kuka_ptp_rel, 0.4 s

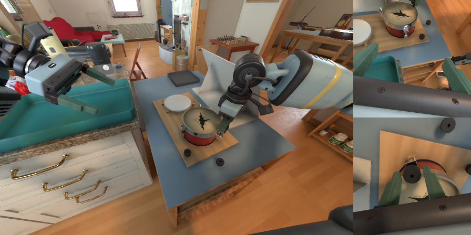R joints 127 49 -88 108 -85 94 -163, 501 -234 121, 0 1 -100, -67 74 0, 37. L joints 100 41 -35 94 -65 89 -46, 527 157 275, -6 -83 -56, -99 13 -10, 110. Torso joints 330. Base. Head -7 44. Camera 220 -11 455, 72 -9 -69, -13 -99 0

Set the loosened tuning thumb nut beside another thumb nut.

R: PTP_REL {A1 1.26, A2 0.02, A3 -1.71, A4 0.16, A5 0.37, A6 -0.91, A7 36.76}
L: PTP_REL {A1 -0.05, A2 0.00, A3 -0.02, A4 0.02, A5 -0.03, A6 -0.03, A7 -0.01}
